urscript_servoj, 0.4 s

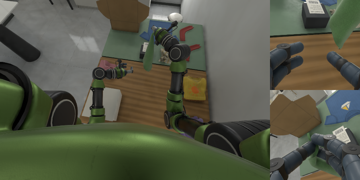R joints -13 10 126 39 -53 112, 638 -36 418, 85 21 -49, -13 -81 -57, 0, tips 0 -6 144, 12 3 146, -12 5 147. L joints 8 -15 123 66 -82 51, 506 122 214, 77 -33 -55, -31 -94 12, 34, tips 0 27 146, 12 -25 147, -12 -25 147. Torso joints 672. Base. Camera 88 9 871, 35 5 -93, 15 -99 0
servoj([-0.2213, 0.1663, 2.1959, 0.6830, -0.9225, 1.9625]) # right
rq_move(255) # right
set_thumb([0.000, -0.006, 0.144]) # right
set_index([0.012, 0.003, 0.146]) # right
set_middle([-0.012, 0.005, 0.147]) # right
servoj([0.1467, -0.2601, 2.1401, 1.1481, -1.4282, 0.8892]) # left
rq_move(185) # left
set_thumb([0.000, 0.027, 0.146]) # left
set_index([0.012, -0.025, 0.147]) # left
set_middle([-0.012, -0.025, 0.147]) # left
set_torso([0.672])
set_base([0.000, 0.000, 0.0000])

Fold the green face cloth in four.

servoj([-0.2364, 0.1465, 2.1997, 0.5877, -0.7668, 2.1975]) # right
set_thumb([0.000, 0.025, 0.125]) # right
set_index([0.012, -0.020, 0.132]) # right
set_middle([-0.012, -0.021, 0.131]) # right
servoj([0.0987, -0.2567, 2.1180, 1.2286, -1.3534, 0.9101]) # left
rq_move(186) # left
set_thumb([0.000, 0.026, 0.146]) # left
set_base([0.000, 0.000, 0.0002])
